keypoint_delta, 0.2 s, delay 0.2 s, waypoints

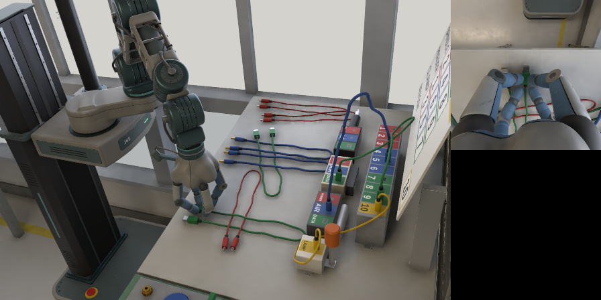R -147 753 815, 0 100 0, 92 0 39, 21, tips 0 -19 157, 18 0 156, 0 20 157, -21 0 157. Base. Camera 1634, -7 59 81, 99 12 0

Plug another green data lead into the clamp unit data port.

R452504520504499501495499499t500502499i498500500m500497499r503500499 B500500500
